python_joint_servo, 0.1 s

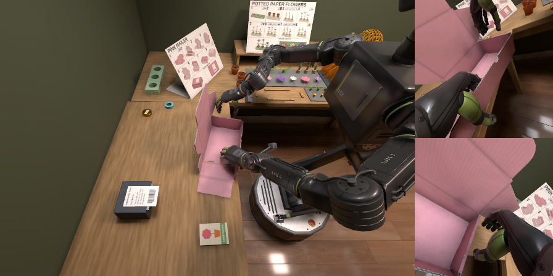R joints 60 38 -71 111 31 -92 80, 505 -157 878, 1 -1 -100, 96 -27 2, 59, tips 15 10 124, 21 83 126, 4 83 125, -12 84 122, -28 86 109. L joints 88 37 -126 98 60 -9 37, 477 70 793, -2 -19 -98, -64 76 -13, 72, tips 15 -2 124, 21 -90 126, 3 -88 124, -13 -91 122, -28 -92 108. Torso joints 406. Base. Camera 619 548 1533, -2 -63 -77, -100 0 2
right.servo_j([1.054, 0.669, -1.243, 1.943, 0.533, -1.612, 1.392])
right.gripper.move(0.059)
right.move_thumb(0.015, 0.010, 0.124)
right.move_index(0.021, 0.083, 0.126)
right.move_middle(0.004, 0.083, 0.125)
right.move_ring(-0.012, 0.084, 0.122)
right.move_little(-0.028, 0.086, 0.109)
left.servo_j([1.540, 0.648, -2.195, 1.707, 1.042, -0.163, 0.647])
left.gripper.move(0.072)
left.move_thumb(0.015, -0.002, 0.124)
left.move_index(0.021, -0.090, 0.126)
left.move_middle(0.003, -0.088, 0.124)
left.move_ring(-0.013, -0.091, 0.122)
left.move_little(-0.028, -0.092, 0.108)
torso.move(0.406)
base.move(0.000, 0.000, 0.000)

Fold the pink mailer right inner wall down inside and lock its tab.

right.servo_j([1.054, 0.666, -1.242, 1.940, 0.533, -1.610, 1.390])
right.move_index(0.021, 0.084, 0.125)
left.servo_j([1.551, 0.615, -2.255, 1.691, 1.096, -0.169, 0.645])
left.gripper.move(0.057)
left.move_thumb(0.015, -0.003, 0.124)
left.move_index(0.021, -0.091, 0.126)
left.move_middle(0.003, -0.065, 0.123)
left.move_ring(-0.013, -0.092, 0.122)
left.move_little(-0.027, -0.093, 0.108)
